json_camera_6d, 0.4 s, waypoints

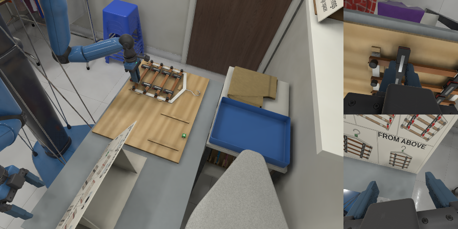R -434 265 694, 39 66 64, 7 67 -74, 94. L -198 -204 1243, 10 66 74, 34 -72 60, 21. Base. Camera 920, 8 -62 -78
{"right": {"position": [-0.434, 0.265, 0.694], "rotation": [0.918, -0.337, -0.211, 0.075, 0.669, -0.740], "gripper": 0.094}, "left": {"position": [-0.198, -0.204, 1.243], "rotation": [-0.935, -0.194, 0.297, 0.341, -0.722, 0.603], "gripper": 0.021}, "base": [0.000, 0.000, 0.000]}

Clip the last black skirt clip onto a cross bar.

{"right": {"position": [-0.434, 0.265, 0.694], "rotation": [0.918, -0.336, -0.211, 0.075, 0.669, -0.740], "gripper": 0.094}, "left": {"position": [-0.192, -0.197, 1.248], "rotation": [-0.939, -0.230, 0.255, 0.341, -0.721, 0.603], "gripper": 0.000}, "base": [0.000, 0.000, 0.000]}
